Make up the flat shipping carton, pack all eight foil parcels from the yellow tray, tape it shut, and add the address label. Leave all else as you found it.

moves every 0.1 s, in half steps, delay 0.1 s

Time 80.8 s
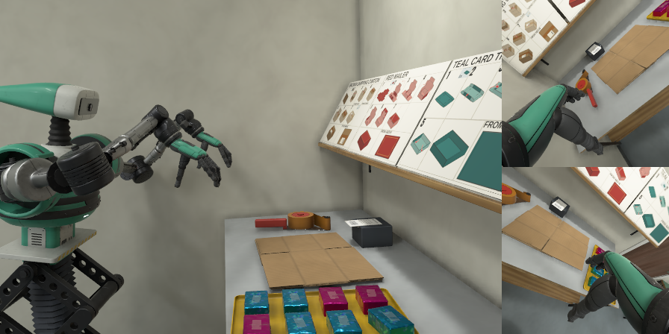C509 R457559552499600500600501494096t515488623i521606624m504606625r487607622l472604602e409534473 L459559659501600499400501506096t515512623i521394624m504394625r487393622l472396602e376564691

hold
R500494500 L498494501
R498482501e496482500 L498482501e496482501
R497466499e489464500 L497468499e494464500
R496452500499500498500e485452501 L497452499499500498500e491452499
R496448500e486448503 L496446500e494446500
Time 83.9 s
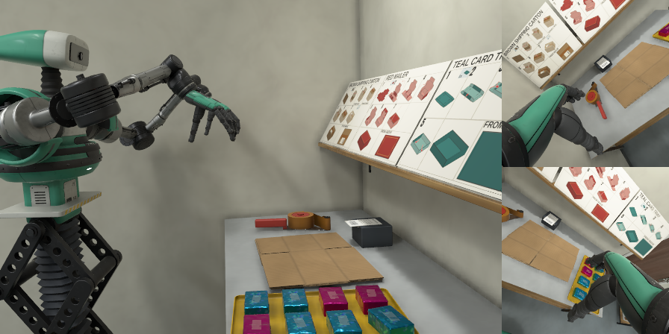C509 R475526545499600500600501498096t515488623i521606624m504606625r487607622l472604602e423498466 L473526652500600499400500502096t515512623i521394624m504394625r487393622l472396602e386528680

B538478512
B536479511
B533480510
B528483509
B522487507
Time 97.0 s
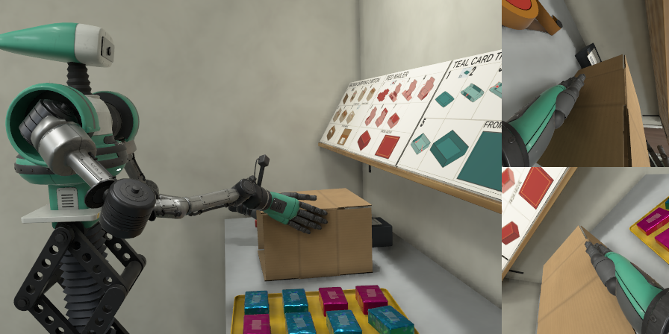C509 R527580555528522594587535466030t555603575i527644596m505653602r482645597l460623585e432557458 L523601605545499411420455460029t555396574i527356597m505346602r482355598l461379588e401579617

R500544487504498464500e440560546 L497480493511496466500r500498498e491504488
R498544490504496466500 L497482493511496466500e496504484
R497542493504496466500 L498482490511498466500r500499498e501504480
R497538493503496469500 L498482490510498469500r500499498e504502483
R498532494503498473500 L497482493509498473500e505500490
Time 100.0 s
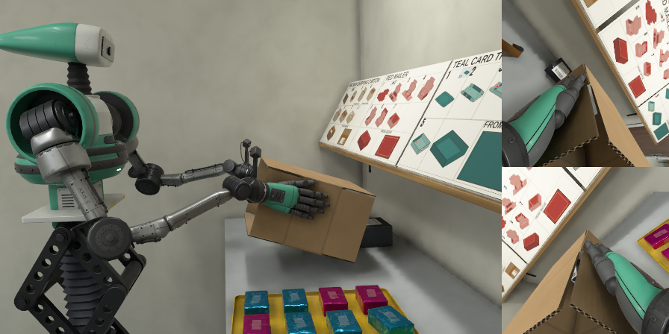C509 R527566550529520594589531466030t556604574i527644596m504654602r482644598l460623585e419574477 L525563591546508412419464454031t555396574i526355595m504344599r482354593l460376583e402567641

R502454493498494539500t499500501r500499502 L507454474495504538500i501503504m500506507r500502503l500501502
R504460492498494539500m500495505 L507460472495506538500i501503504r500502504l500500501
R505468490500494539500t500500501 L507468472495506538500i501503504m500506507r500502504
R504472488500494540500t501500500 L507474472493504539500i501504505m500507508r500503504l501503504
R503480490500494540500r501499501 L508480469493504539500r500503504
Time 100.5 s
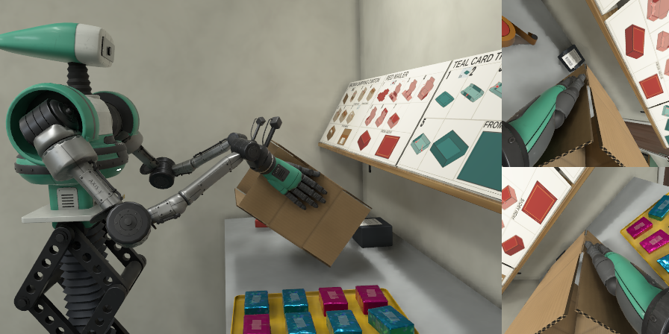C509 R528557545519531593572560465030t556604575i527644596m505653602r482644598l460623585e433564476 L527554587541522411437436455030t555396574i527356596m505345600r482354594l460376583e417560640

R503486490500494540500m500495506e548450497 L508488469493504539500i500503504m500507508r500503504
R505494492500494540500e545450496 L508496471493504539500i500503503m499507507r500503504
R507502491500496539500t499500500i501495505 L509502473493504539500i500502502r500503504
R506510493501496536500 L509510473492504537500i500502502r500503504
R507512495503496535500m499495505 L510514475492504535500i500502502m499506507r500503505
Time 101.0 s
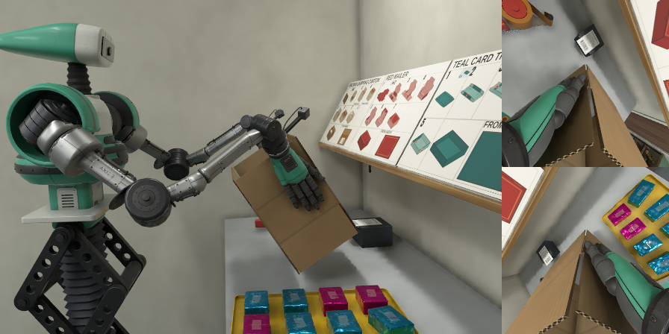C509 R530556540506538592546581463030t556604574i527643596m505654602r483645598l460623585e443553476 L529554582531533411465417457028t555396574i527357598m505347602r482355597l460378586e431552634

R506516498503496535500i500495506r500499501 L509520478493502533500l501501500
R506520500501496532500i500494506e528456511 L507522478492502531500i500502502r500503504l501500500
R505528502502496529500i500495506m499494506e524458506 L508530480492502529500r500503503
R507538502503498526500r499498502e521462509 L510538481492502524500m499506506r500506506
R506546504504498522500e517472517 L509546484493502522500r500505505l499500500
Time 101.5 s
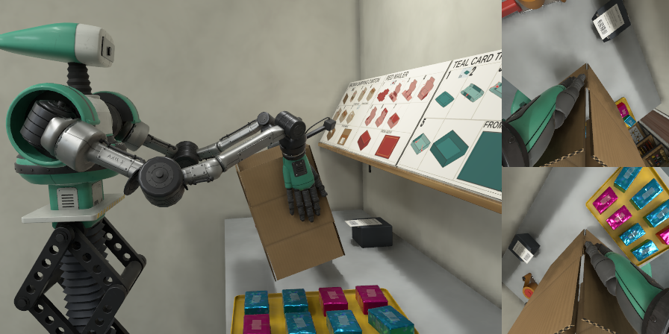C509 R531563537494540591520590462030t556604574i527644597m505654601r483645597l460623585e450542478 L531562579520538410491409459029t555396574i527357597m505346602r482355598l461377586e440547626

R507548506503498518500m499494507 L508550486494500517500i500501502r500503503
R504546509505498513500 L504548488493500511500i500501501r500502502
R499538509i501495505 L500538489
R496522501504500500500r500499501 L499522498
R498506490 L496506508m499506506
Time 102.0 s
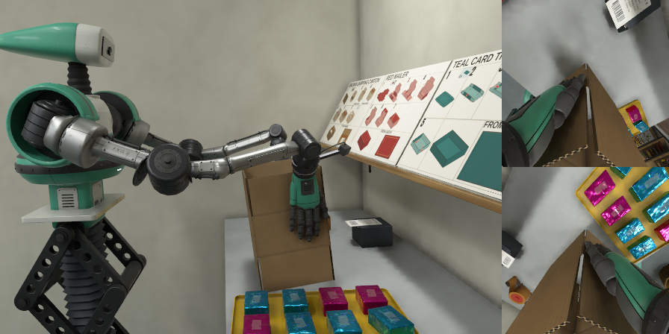C509 R533574537488540591510592462030t556604574i526643597m504654602r482644598l460623585e452539482 L532573578515540409501408460029t555396574i527357598m504347602r482355597l460377586e441546623

R500498477 L495498521
R502498465m499495504r500501499 L496498534r501500500
R501500470i500502498m500501498 L499500530i500497496m500498499r500498498
Ri500504496m500505495 Lm501495495
Ri499504496m501506494
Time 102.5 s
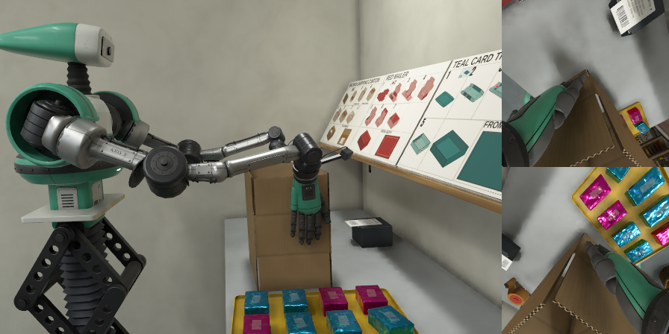C509 R533575530489538592510592463026t556604574i527640600m504648607r482644598l460623585e451539478 L532574585515538409501407462025t555396574i526360602m504350606r482356599l460377586e440546625

hold
R500498500i500501499 L498498501m500499498r500500499
R494480496 L493480503m500499499
R488454492 L486456507
R483442489 L481444507i501497496
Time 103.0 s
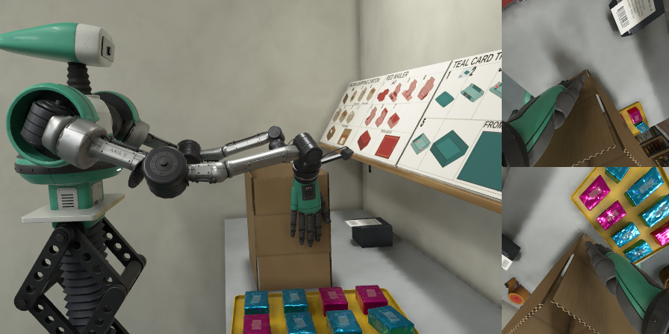C509 R532572530489538592510592463030t556604574i527643597m504653602r482644598l460623585e451540476 L531571585515537408501407462027t555396574i526360601m504347602r482356597l460377586e439546627

R483444489 L481444505e497488520
R488462492 L489462504
hold
R500498500 L500498500
Li500497496
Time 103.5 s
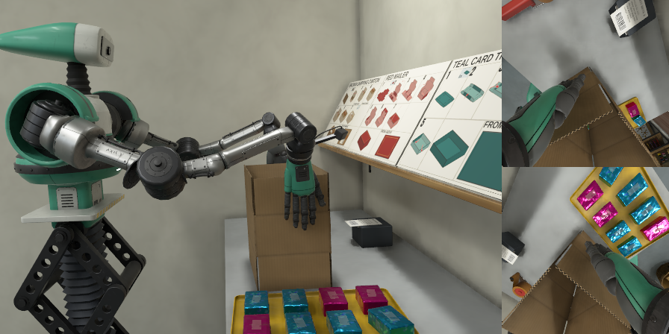C509 R529563528489538592510592463030t556604574i527643597m505653602r482644598l460623585e450539473 L528561586515538409501407462028t555396574i527360601m504346602r482356597l460377586e439545630

hold
hold
R501498504500502500500
R505496509502506499500
R509494512504510500500
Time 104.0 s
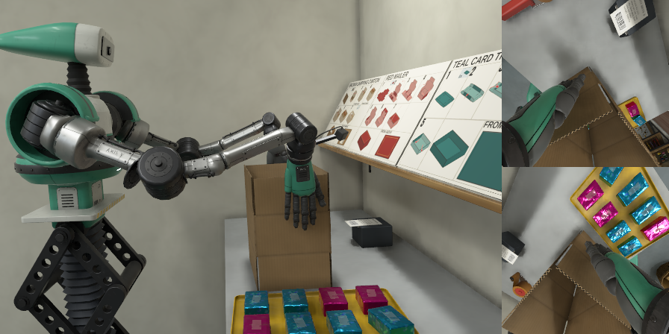C509 R530562528489538592510592463030t556604574i527643597m505653602r482644598l460623585e450539473 L528561586515537408501407462028t555396574i526360601m504346602r482356597l460377586e439545630

R512494515504514500500
R514492520506516500500e502498499
R517488523509520501500e502494495
R521484526510524503500e503494497
R520484531512526504500e502496499
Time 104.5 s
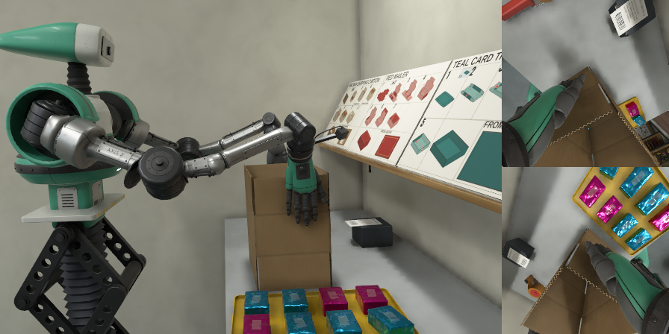C509 R534560533502533594505594467030t556604574i527643597m505653602r482645598l460623585e451539473 L528561586515537408501407462028t555396574i526360601m504346602r482356597l460377586e439544630

R522482535517528504500e501496497
R523478538519532506500e503494497
R523478538521536509500e501496497
R521476544526536514500e502496499 Lr500499500l500501501
R520476552532538516500m498498503r498497504l500498503e500498500 Lr500502503l500502502
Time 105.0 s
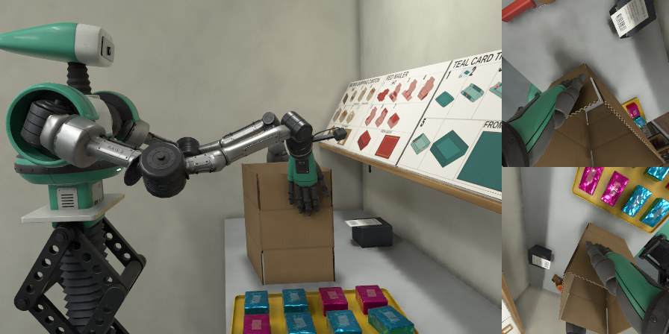C509 R542554542530519593490598483031t556604574i527643597m507656599r485649592l461626582e451536472 L528561588515539409501408461029t555396574i526358599m504345600r482353594l460374581e439544630

R517476562539542519500m496497504r497494508e502500499 Li501498498l500503504
R513474570548544525500m495496506r493492510l498494507e498504501 Li502499498m501503504
R509476576556546530500m488495507r488491513l497493509e498508505 Lr501506508l501509513
R503474582563548536500m483493510r483491512l497492509e498510507 Lr502508511l501510516
R497476589574548543500m479495509r479487517l495492509e498514507 Lr503510514l502513520
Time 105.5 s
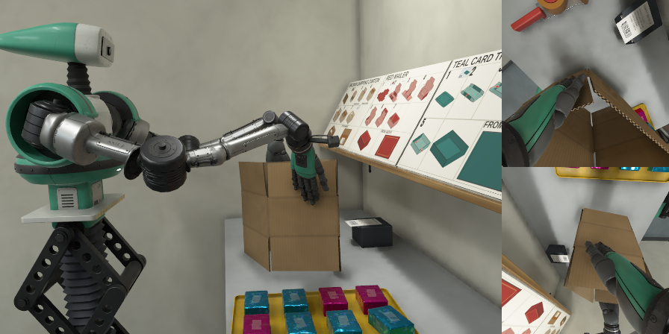C509 R549549547557507582476597509032t556604574i528643598m520658594r498652586l466628580e452533471 L527562592513545412503411455033t555396574i525354594m503341595r480347585l458367567e439543631

R504484563575554547500m488493507r485489512l494496503e495514498 Li501499497m501504505r502510512l502511515
R506484534573550552500m500499500r496497503l497501498e495504487 Li500498498m500502502r500503504l501504505
R503478526576546555500m504501498r498500499l499503497e497496486 Lm500500499r500499499l501502503
R504474518580544555500m503501499r503505495e498494484 Li500498497l501502502
R505462502582540553500m502501499r505506494e498490477 Li500498497l500498498
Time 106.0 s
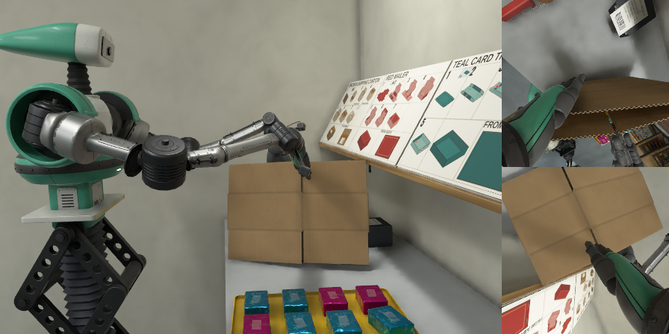C509 R551542562589498546460546579029t556604574i527643597m504653602r477637606l459622586e452532469 L528561586515538409501408462029t555396574i527356597m505348603r483357599l461380589e439544630

R507450485576534544500e497488474 Li500500499r500499499l499497496
R509440467568532532500m500501500r502505495e495486470 Li500501501
R511438455555530522500r500503496
R512440446542528516500r500503496e491490469
R510442441531526514500m500500499r500503497e490486467
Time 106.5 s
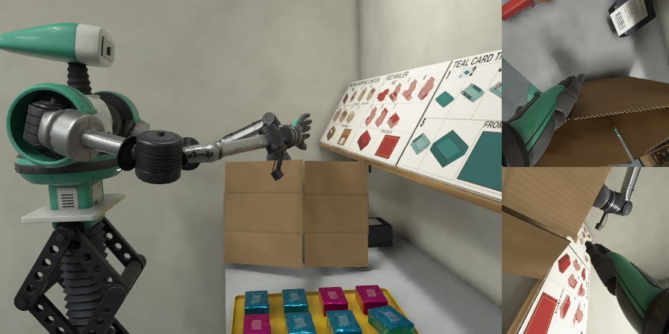C509 R554530555598509520482481596030t556604574i527643597m504654602r482643600l460623585e451528463 L528561586515537408501407462029t555396574i527356596m505347602r483355598l460377585e439545630

R507452438523526515500m500501498r500501498e489484466
R500464438520526518500m500500499e487484466
R495480440515524522500e487484466
R490490444510520526500m500499501e486484469
R486506445506518532500e487486471
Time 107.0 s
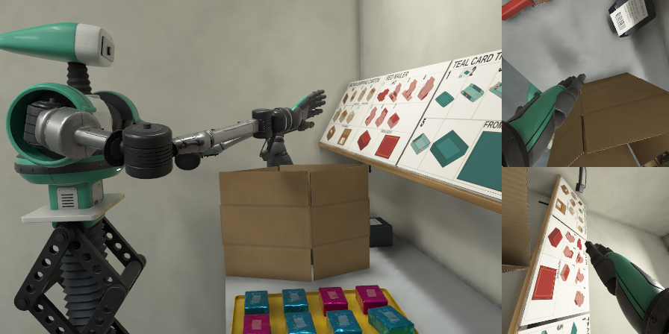C509 R555520538597523500510459591030t556604574i527643597m504654601r482645597l460623585e448524454 L528561586515537408501407462029t555396574i527356597m505347602r483355598l460377585e439544630

R481512449503516535500e485484471
R477526451500512539500e486486473
R477526449498510541500e487486477
R477532449500508545500e489490481
R475534450500504547500e489492483
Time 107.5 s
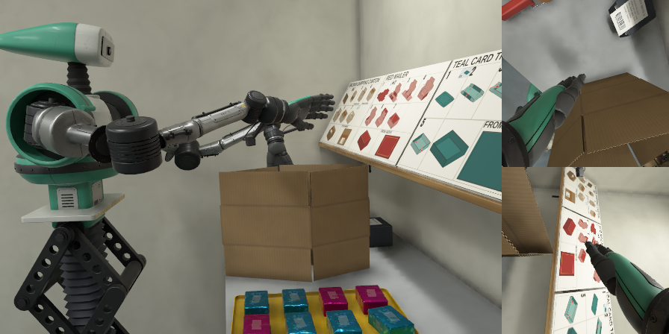C509 R548527522581557487537467587030t556604574i527643597m504653602r482645597l460623585e443520445 L528561586515537408501407462029t555396574i527356597m505347602r483355598l460377585e439545630

R475532450502502546500e490492485
R472528455504498545500e491494488
R469520458508494544500e491494488
R465516464510492543500e495498493
R465508468513488540500
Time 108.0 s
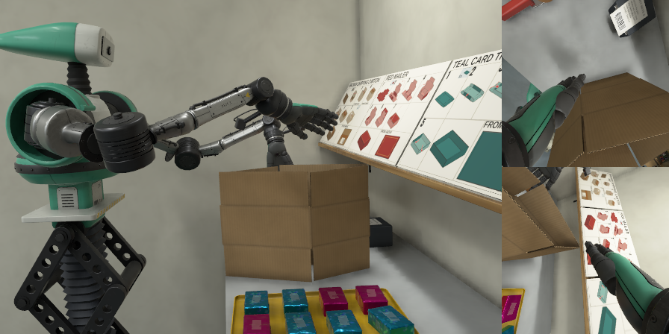C509 R539535509551585491546482587030t556604574i527643597m504653602r482645597l460623585e441519442 L528561586515537408501407462029t555396574i527356597m505347602r483355598l460377585e439545630

R463500475516486537500
R463492480518484532500
R462484484519480527500
R463478488522480524500
R466474489522480519500e496496495
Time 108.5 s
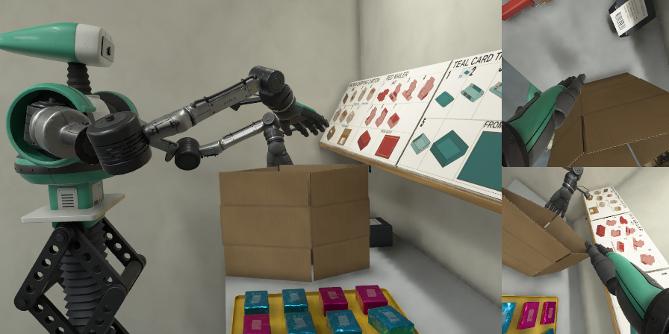C509 R529535505526596509538481591030t556604574i527643597m504653602r482645597l460623585e439519441 L528561586515537408501407462029t555396574i527356597m505347602r483355598l460377585e439545630

R468470489521480516500e495490493
R470468488521480511500
R472468489521482509500
R476470492520484508500
R478472493517484504500e499496498
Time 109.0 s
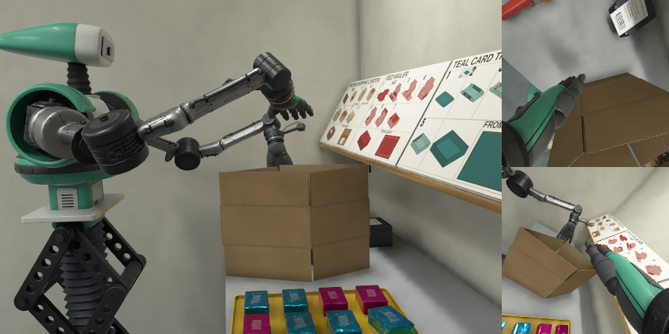C509 R519525502509594534522465591030t556604574i527643597m504653602r482645597l460623585e438519439 L528561586515537408501407462029t555396574i527356597m505347602r483355598l460377585e439545630

R482474492514486503500
R484476491511490502500
R487482494511492502500
R492488495509494501500
R495492498504496500500
